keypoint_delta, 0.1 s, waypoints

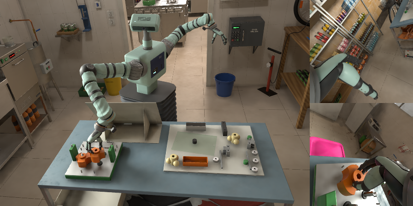R -382 872 981, 0 100 -2, -86 -1 -51, 29, tips 12 19 104, 20 60 105, 5 60 105. L 437 673 1893, 0 100 0, -86 0 51, 81, tips 13 10 103, 18 -89 104, 3 -89 105. Base. Camera 1003, -5 53 85, 100 9 0

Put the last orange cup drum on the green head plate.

R500524500487500492512500507t504523493i499489497m500489496 L500500500500500500500500500t500500500 B499500500
